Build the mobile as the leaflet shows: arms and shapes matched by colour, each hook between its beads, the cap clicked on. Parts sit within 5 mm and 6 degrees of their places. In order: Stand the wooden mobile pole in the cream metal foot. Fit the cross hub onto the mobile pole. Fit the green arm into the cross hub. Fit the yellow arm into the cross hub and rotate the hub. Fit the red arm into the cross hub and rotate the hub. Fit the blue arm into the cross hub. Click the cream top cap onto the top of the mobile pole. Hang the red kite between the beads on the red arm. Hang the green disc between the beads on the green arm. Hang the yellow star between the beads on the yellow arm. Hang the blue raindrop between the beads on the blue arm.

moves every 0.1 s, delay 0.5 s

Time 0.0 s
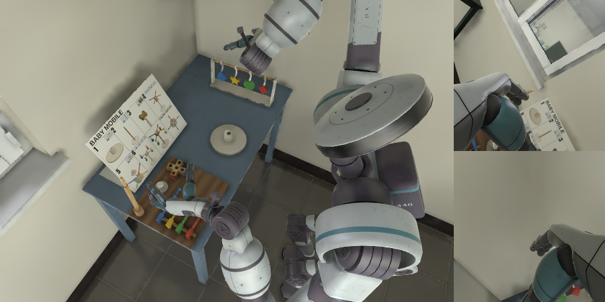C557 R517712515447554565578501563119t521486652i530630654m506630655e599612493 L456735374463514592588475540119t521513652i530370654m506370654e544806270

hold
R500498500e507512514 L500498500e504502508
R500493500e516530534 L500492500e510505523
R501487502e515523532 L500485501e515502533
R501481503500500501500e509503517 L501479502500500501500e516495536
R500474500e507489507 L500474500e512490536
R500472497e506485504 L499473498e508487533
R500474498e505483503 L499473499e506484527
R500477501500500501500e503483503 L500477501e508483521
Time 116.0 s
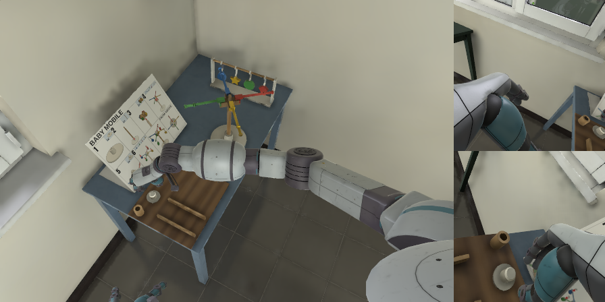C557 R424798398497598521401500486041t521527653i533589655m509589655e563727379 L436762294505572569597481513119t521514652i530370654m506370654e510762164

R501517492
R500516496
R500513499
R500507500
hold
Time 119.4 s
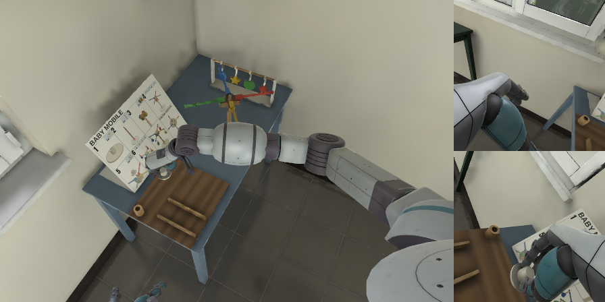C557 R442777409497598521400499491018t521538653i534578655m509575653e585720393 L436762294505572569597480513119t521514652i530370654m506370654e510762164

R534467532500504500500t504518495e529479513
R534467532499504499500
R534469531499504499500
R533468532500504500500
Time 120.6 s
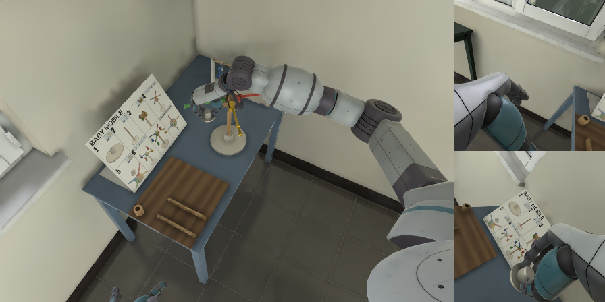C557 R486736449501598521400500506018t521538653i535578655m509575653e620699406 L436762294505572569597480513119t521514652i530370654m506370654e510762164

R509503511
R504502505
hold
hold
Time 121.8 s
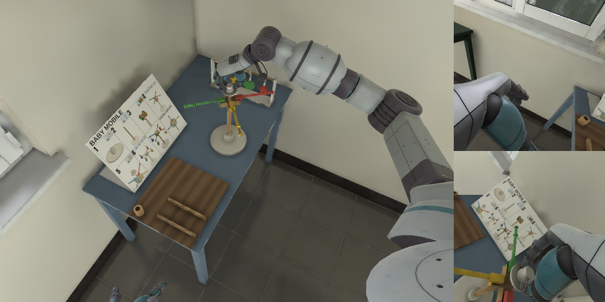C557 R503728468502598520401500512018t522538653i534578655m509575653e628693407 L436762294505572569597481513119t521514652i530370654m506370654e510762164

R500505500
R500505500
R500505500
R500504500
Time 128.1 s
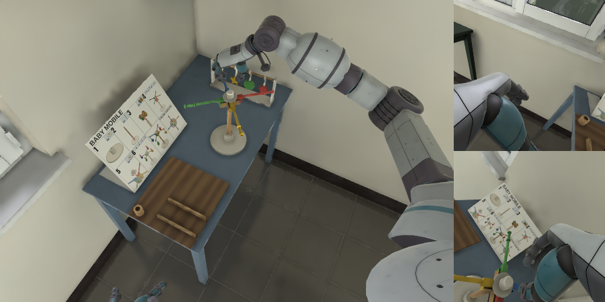C557 R504717469501598521401498512032t521531653i534584654m509584654e628691410 L437762295505572570597480513119t521514652i530370654m506370654e511762165

B508469500
B509466499
B510464499
B510463500
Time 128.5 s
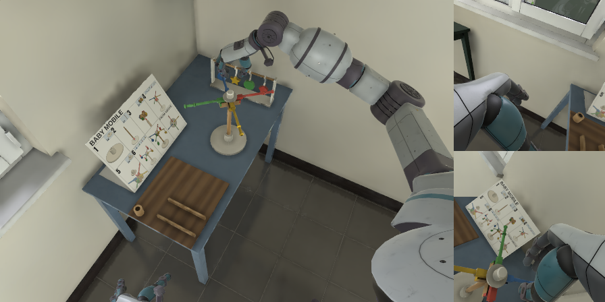C557 R508717477501598521401498512032t521531653i534584654m509584654e633691418 L441762302505572569597480513119t521514652i530370654m506370654e515762174

B510462500
B510462500
B510462500
B510462500
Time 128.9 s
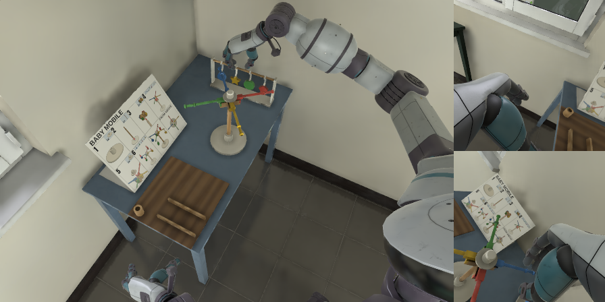C557 R515717490501598521401498512032t521531653i534584654m509584654e640691431 L448762315505572569597480513119t521514652i530370654m506370654e522762187

B510463499
B509465499
B508467500
B508470500
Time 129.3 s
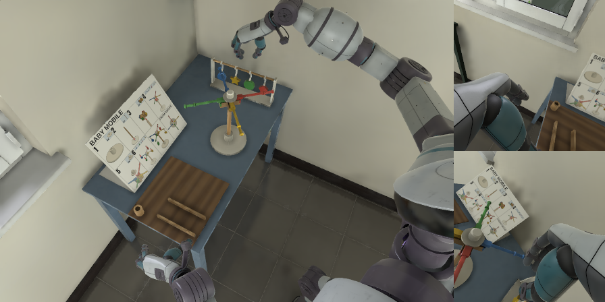C557 R523717505501598521401498512032t521531653i534584654m509584654e648691446 L456762330505572569597481513119t521514652i530370654m506370654e530762202

B507473500
B506476500
B506480500
B505484500
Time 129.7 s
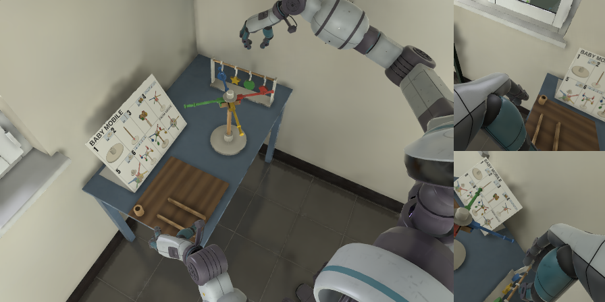C557 R531718519501598521401498513032t521531653i534584654m509584654e656691460 L463762345505572569597481513119t521514652i530370654m506370654e537762216

B503488500
B502492500
hold
hold
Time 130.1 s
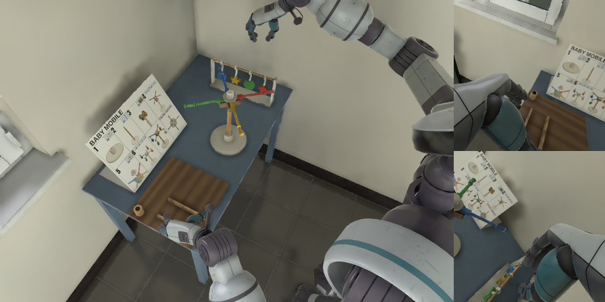C557 R536718529501598521401498513032t521531653i534584654m509584654e661691469 L469762355505572569597481513119t521514652i530370654m506370654e542762225

hold
hold
hold
hold
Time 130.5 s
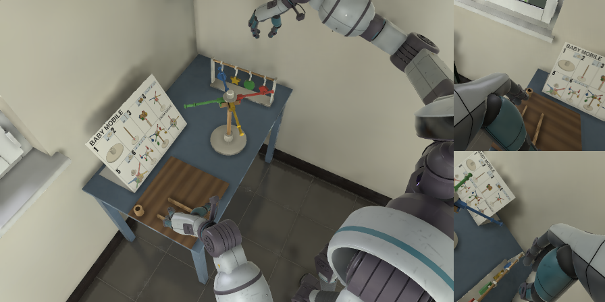C557 R539718534501598521401498513032t521531653i534584654m509584654e663691473 L471762359505572569597481513119t521514652i530370654m506370654e544762229

Ri500502501
Rt500491502i499512503m499491494
Rt500475503i496528503m498475474
Rt500466501i492533500m499472454
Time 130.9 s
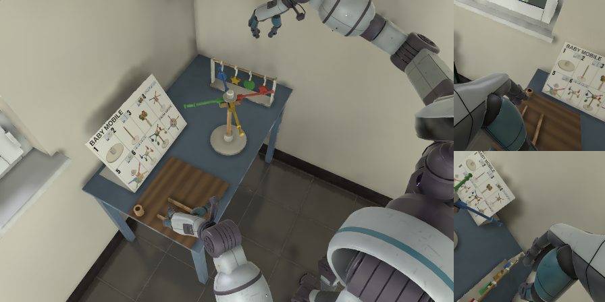C557 R538717533501598521401498513032t521531653i534584654m509584654e662691472 L471762359505572569597480513119t521514652i530370654m506370654e544762228

Rt501468498i491530496m498483452
Rt500477496i493518496m500494471
Ri495510497m502500485
Rm501500493
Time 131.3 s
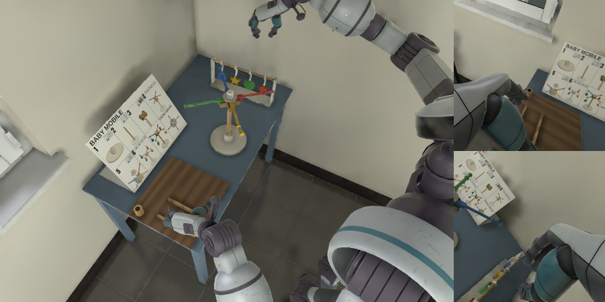C557 R539717533501598521401498513038t521527654i533592656m509578650e663691472 L471762359505572569597481513119t521514652i530370654m506370654e544762228

hold
R500497500500501500500t500507501i499497501
R501490500499504500500t500510501i500494502
R503488500498509501500t500512501i500491502
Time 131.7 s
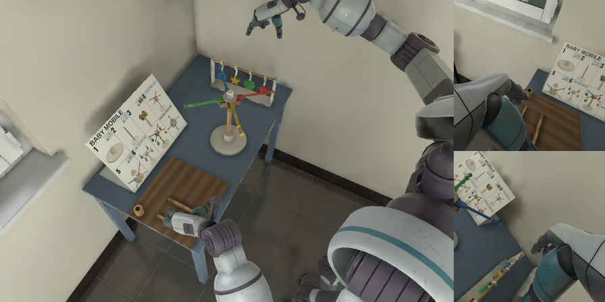C557 R539717533501598521401498513081t521490653i524628654m507554599e663691472 L471762359505572569597481513119t521514652i530370654m506370654e544762228

R505497500497513502500t500511500i500490501
R506508499496516503500t500511500i500489500
R506514499497517504500t500511500i500490500
R506515499498517505500t500511500i500490500
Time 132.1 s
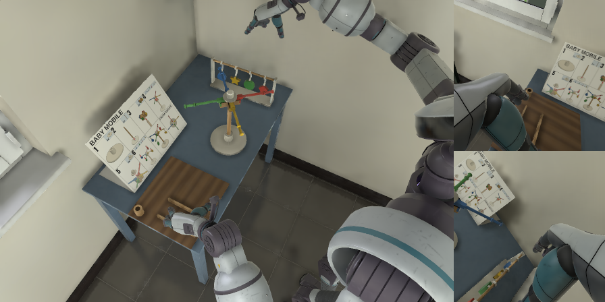C557 R539717533501598520401498514080t521491653i521628653m508554593e662690473 L471762359505572569597481513119t521514652i530370654m506370654e544762228

R506516499499517506500t500511500i500490500
R506515499500517506500t500511500i500490500
R506515499501517507500t500510500i500490500
R507515499501516507500t500509500i500489500
